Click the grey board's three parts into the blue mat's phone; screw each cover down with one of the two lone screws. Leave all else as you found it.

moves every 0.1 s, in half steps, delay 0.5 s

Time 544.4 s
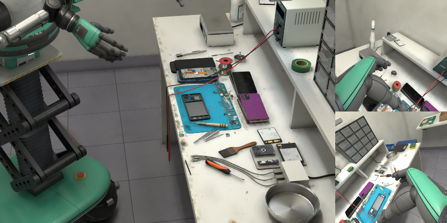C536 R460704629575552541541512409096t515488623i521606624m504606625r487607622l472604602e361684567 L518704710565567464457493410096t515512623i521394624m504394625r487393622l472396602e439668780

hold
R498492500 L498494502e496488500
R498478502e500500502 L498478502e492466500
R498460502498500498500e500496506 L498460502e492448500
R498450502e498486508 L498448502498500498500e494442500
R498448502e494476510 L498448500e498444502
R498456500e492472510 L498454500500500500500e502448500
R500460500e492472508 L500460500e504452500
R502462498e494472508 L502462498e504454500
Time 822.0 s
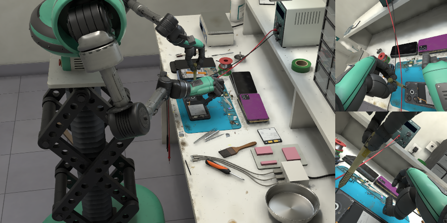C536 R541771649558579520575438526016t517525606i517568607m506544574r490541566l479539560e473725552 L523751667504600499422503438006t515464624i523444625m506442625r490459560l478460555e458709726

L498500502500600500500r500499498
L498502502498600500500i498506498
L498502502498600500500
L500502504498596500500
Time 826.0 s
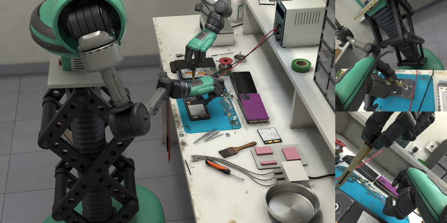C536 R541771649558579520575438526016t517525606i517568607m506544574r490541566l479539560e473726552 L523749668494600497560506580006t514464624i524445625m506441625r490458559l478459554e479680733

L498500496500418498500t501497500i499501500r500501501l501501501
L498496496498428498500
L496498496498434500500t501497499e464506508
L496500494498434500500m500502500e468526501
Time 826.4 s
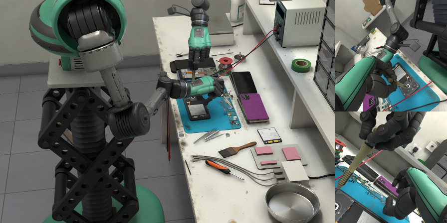C536 R541771649558579520575438526016t517525606i517568607m506544574r490541566l479539560e473725553 L522749668497600493487507599006t514464624i524445625m506441625r490458559l478459554e461676744

L500500494500430500500e472540495
L502498496500426498500e476550489
L504500498500420498500
L506500498500406500500
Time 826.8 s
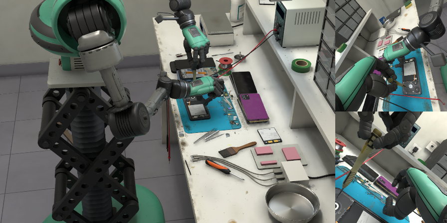C536 R541771649558579520575438526016t517525606i517568607m506544574r490541566l479539560e473725553 L522749667501600492437507577007t515464625i523444625m506441625r490459560l479460555e452674747

L508500496500396500500
L506500496502390498500
L504500498502398500500
L502500498502416502500
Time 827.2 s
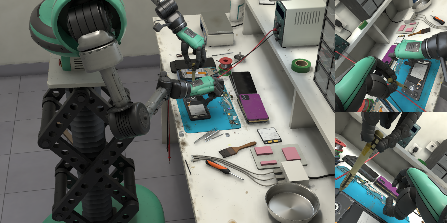C536 R541771649558579520575438526016t517525606i517568607m506544574r490541566l479539560e473725552 L522750667505600494406506533007t515464624i523444625m506442626r490459560l479460555e448683745

L502502498504442502500
L498502498504470502500
hold
hold
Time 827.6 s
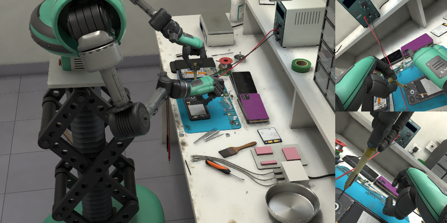C536 R541771649558579520575438526016t517525606i517568607m506544574r490541566l479539560e473725553 L523750666508600498409506459007t515464624i523444625m506442626r490459560l479460555e454704732

hold
L500498500t500495499i500503499m500503499
L502496500t501491498i499505498m500505498
Lt501487496i499507497m500506497r500499498l500499498
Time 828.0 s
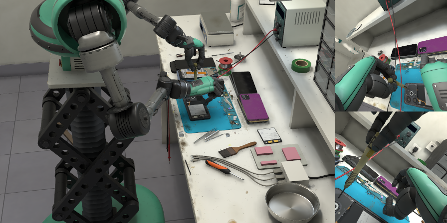C536 R541771649558579520575438526016t517525606i517568607m506544574r490541566l479539560e473725553 L523750666507600501423506436007t515464624i523444625m506442626r490459560l479460555e458711724

Lt501488496
Lt501490496i499505498r500499497
Lt501490497m500505498l500499498
Lt501491497r500499498
Lt501489496
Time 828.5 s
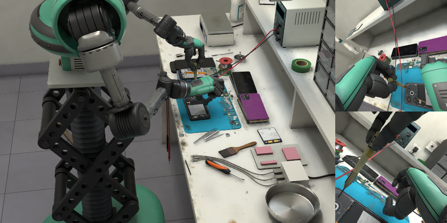C536 R541771649558579520575438526016t517525606i517568607m506544574r490541566l479539560e473725553 L524749666507600502423506437005t515464624i523445625m506442625r490459560l479460555e458711723

hold
hold
L492502506t501489497m499506497
L485504511i499506498
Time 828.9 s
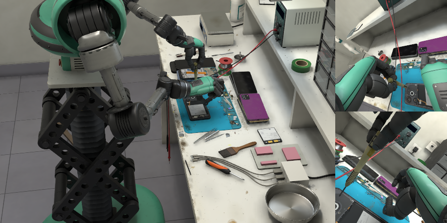C536 R541771649558579520575438526016t517525606i517568607m506544574r490541566l479539560e473725553 L524749666507600502423506437005t515464624i524445625m506442625r490458557l478459552e458711723

L488504509t501488497
L496504504t501488496m500506497
hold
Lt501491497i498505498m500505498
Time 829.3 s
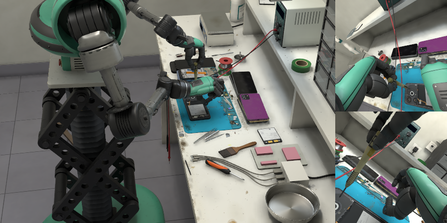C536 R541771649558579520575438526016t517525606i517568607m506544574r490541566l479539560e473725552 L523750667507600502423506437005t515463624i524445625m506442625r490457556l478458551e457711724

Lt500492497
Li499504498m500504498
Lt500492497
Lt501491497m500505498
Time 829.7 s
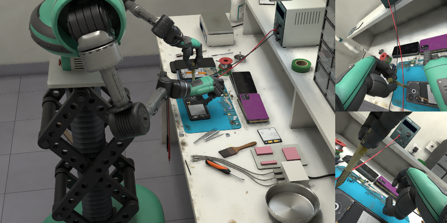C536 R541771649558579520575438526016t517525606i517568607m506544574r490541566l479539560e473725553 L521751668507600502423506437004t515463624i524445625m506442625r490457556l478458551e456710725

Lt501489496i498506498m500506497
Lt501487496i498507498m500507497
Lt501486496
Lt501486495
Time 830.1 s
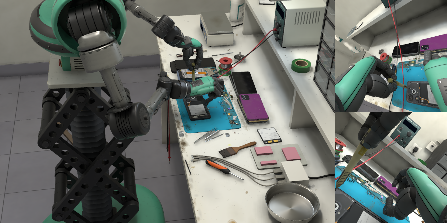C536 R541771649558579520575438526016t517525606i517568607m506544574r490541566l479539560e473725552 L521751668507600502423506437005t515463624i524445625m506442625r490457556l478458551e456710725

Lt501487495
Lt501490496i499506497m500506497
L502500496t501491497i499505498
L504500494m500505498
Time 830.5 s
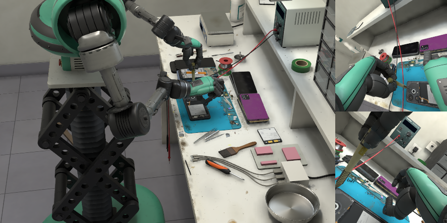C536 R541771649558579520575438526016t517525606i517568607m506544574r490541566l479539560e473725553 L522751668507600502423506437005t515463624i523445625m506442625r490457556l478458551e456710725

Lt501488496i499506498m500506497
Lt501487496
Li498506498
hold
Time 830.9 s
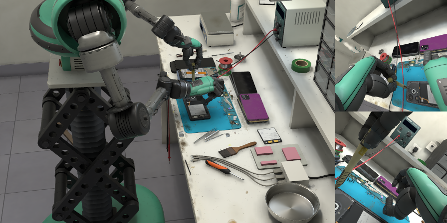C536 R541771649558579520575438526016t517525606i517568607m506544574r490541566l479539560e473725553 L522751668507600502423506437005t515463624i524445625m506442625r490457556l478458551e456710725

hold
Lt501489496
hold
Lt500490497m500506498
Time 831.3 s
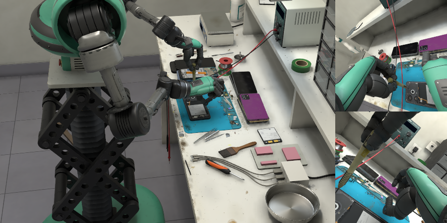C536 R541771649558579520575438526016t517525606i517568607m506544574r490541566l479539560e473725553 L522751667507600502423506437005t515463624i524445625m506442625r490457556l478458551e456710724

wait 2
L502498500
Lt501490497i499505498m499505498
Lt501491497i499504498
hold
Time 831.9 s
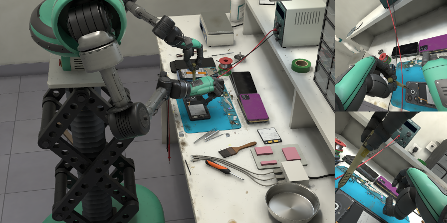C536 R541771649558579520575438526016t517525606i517568607m506544574r490541566l479539560e473725553 L522751667507600502423506437005t515463624i523445625m506442625r490457556l478458551e456710724

Lm500504498
Lm500505497
Lt501489496i499506498m500506497
hold
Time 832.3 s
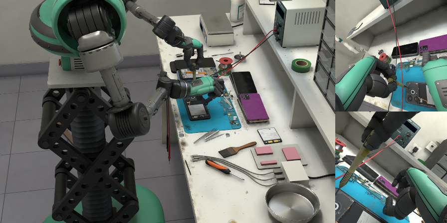C536 R541771649558579520575438526016t517525606i517568607m506544574r490541566l479539560e473725553 L522751667507600502423506437005t515464624i523445625m506442625r490457556l478458551e456710724

Lt501488496i499507498
Lt501487496m500507497
hold
Lm500506497
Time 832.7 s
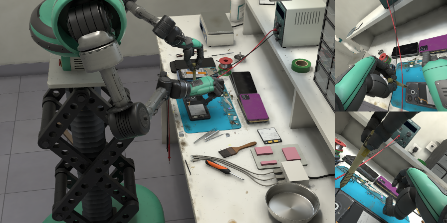C536 R541771649558579520575438526016t517525606i517568607m506544574r490541566l479539560e473725553 L522751667507600502423506437005t515463624i523444625m506442625r490457556l478458551e456710724

Lt500489496
Lt500490497i499505498m500505498
Lt500491497
hold
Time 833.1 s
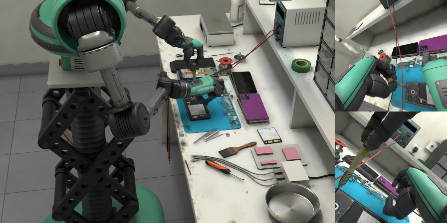C536 R541771649558579520575438526016t517525606i517568607m506544574r490541566l479539560e473725553 L522751667507600502423506437004t515463624i523445625m506443625r490457556l478458551e456710724

Li499504498
Lt500491497
hold
hold
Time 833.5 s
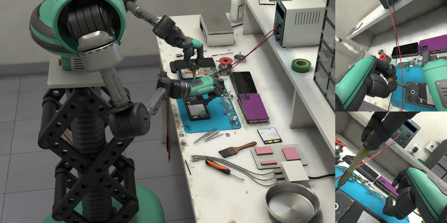C536 R541771649558579520575438526016t517525606i517568607m506544574r490541566l479539560e473725553 L522751667507600502423506437005t515463624i524445625m506442625r490457556l478458551e456710724

Lt501490496i499505498
Lt501489496m500506497
Li499506498
Lt501487496i498507498m500507497
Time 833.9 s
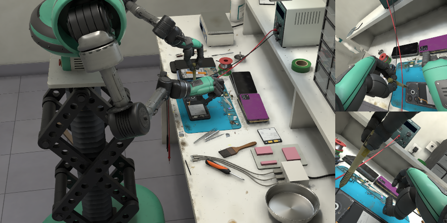C536 R541771649558579520575438526016t517525606i517568607m506544574r490541566l479539560e473725553 L522751667507600502423506437005t515463624i524445625m506442625r490457556l478458551e456710724

Lt501486495
Li498507497
Lt501487496
hold
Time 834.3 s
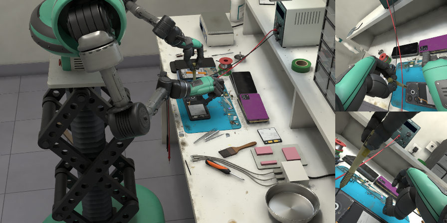C536 R541771649558579520575438526016t517525606i517568607m506544574r490541566l479539560e473725553 L522751667507600502423506437005t515463624i524445624m506442625r490457556l478458551e456710724

Lt501488496i499506498m500506497
hold
Lt501489496i499505498
hold
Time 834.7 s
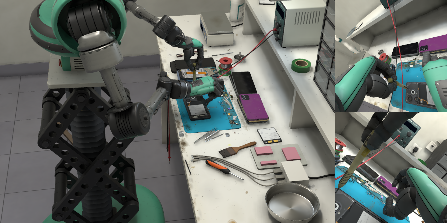C536 R541771649558579520575438526016t517525606i517568607m506544574r490541566l479539560e473725553 L522751667507600502423506437004t515463624i523445625m506442625r490457556l478458551e456710724

Lt501490497
Lt501489497
L498500500
hold
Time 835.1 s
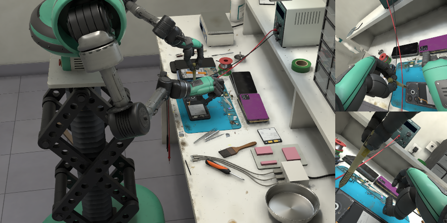C536 R541771649558579520575438526016t517525606i517568607m506544574r490541566l479539560e473725553 L522751667507600502423506437005t515463624i524445625m506442625r490457556l478458551e456710724

hold
hold
Lt501490497m500505498
hold
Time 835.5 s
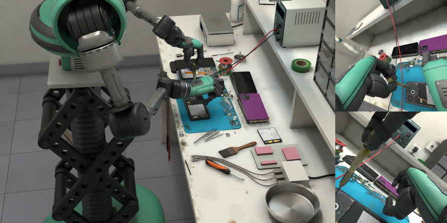C536 R541771649558579520575438526016t517525606i517568607m506544574r490541566l479539560e473725553 L522751667507600502423506437005t515463624i524445625m506442625r490457556l478458551e456710724

Lt500491497i498504499
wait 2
Lt501492497m500505498
Lm500504498
hold
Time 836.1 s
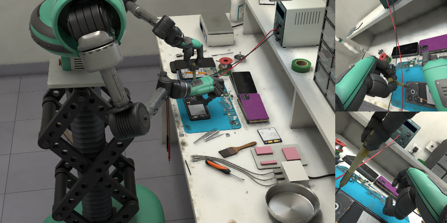C536 R541771649558579520575438526016t517525606i517568607m506544574r490541566l479539560e473725553 L522751667507600502423506437005t515463624i524445625m506442625r490457556l478458551e456710724

Lm499505498
Lt501490497i499505498
Lt501489496i499506497m500506497
Lt501488496
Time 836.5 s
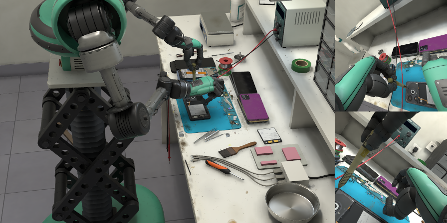C536 R541771649558579520575438526016t517525606i517568607m506544574r490541566l479539560e473725553 L522751667507600502423506437005t515464624i523445625m506442625r490457556l478458551e456710724

Lt501490497i499505498m500505498
Lt500491498i499504499
Li499505499
Li499505498
